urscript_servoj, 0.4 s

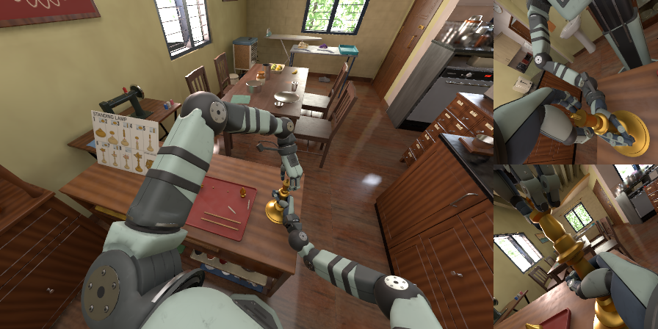R joints 62 5 54 72 -52 26 -19, 523 161 955, 17 98 -2, 98 -17 2, 0, tips 13 40 102, 17 43 106, 4 37 103, -10 38 102. L joints 122 15 21 74 -16 -69 -105, 515 120 1063, 0 0 -100, 54 84 0, 38, tips 13 -14 105, 20 -64 105, 5 -64 105, -9 -34 55. Torso joints 814. Base. Head 33 46. Camera 123 45 1548, 58 37 -72, 54 -84 0
servoj([1.0874, 0.0868, 0.9373, 1.2497, -0.9052, 0.4472, -0.3276]) # right
rq_move(255) # right
set_thumb([0.013, 0.040, 0.102]) # right
set_index([0.017, 0.043, 0.106]) # right
set_middle([0.004, 0.037, 0.103]) # right
set_ring([-0.010, 0.038, 0.102]) # right
servoj([2.1332, 0.2622, 0.3736, 1.2889, -0.2835, -1.2129, -1.8251]) # left
rq_move(136) # left
set_thumb([0.013, -0.014, 0.105]) # left
set_index([0.020, -0.064, 0.105]) # left
set_middle([0.005, -0.064, 0.105]) # left
set_ring([-0.009, -0.034, 0.055]) # left
set_torso([0.814])
set_base([0.000, 0.000, 0.0000])
set_head([0.5697, 0.8026])

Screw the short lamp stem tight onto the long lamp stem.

servoj([1.0878, 0.0871, 0.9372, 1.2444, -0.9032, 0.4409, -0.3222]) # right
set_thumb([0.015, 0.053, 0.095]) # right
set_index([0.016, 0.029, 0.099]) # right
set_middle([0.004, 0.035, 0.102]) # right
servoj([2.1326, 0.2606, 0.3773, 1.2847, -0.2824, -1.2170, -1.8214]) # left
rq_move(186) # left
set_thumb([0.012, -0.023, 0.105]) # left
set_index([0.020, -0.056, 0.105]) # left
set_middle([0.005, -0.056, 0.105]) # left
set_base([0.000, 0.000, 0.0001])
